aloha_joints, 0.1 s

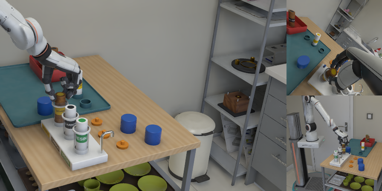R joints 28 0 136 49 18 -74, 506 -160 153, 0 1 -100, 99 -13 0, 31, tips 21 41 176, 34 92 178, 9 93 177, -14 57 92, -30 56 83. Torso joints 555. Base. Camera -385 -1318 915, 67 58 -46, 68 -73 8
[0.491, -0.007, 2.372, 0.864, 0.318, -1.295, 0.22, 0.021, 0.041, 0.176, 0.034, 0.092, 0.178, 0.009, 0.093, 0.177, -0.014, 0.057, 0.092, -0.030, 0.056, 0.083, 0.555, 0.000, 0.000, 0.000]

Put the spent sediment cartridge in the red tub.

[0.492, -0.070, 2.347, 0.642, 0.385, -1.105, 0.11, 0.022, 0.048, 0.174, 0.033, 0.088, 0.177, 0.009, 0.090, 0.177, -0.014, 0.057, 0.088, -0.029, 0.056, 0.079, 0.556, 0.000, 0.000, 0.000]
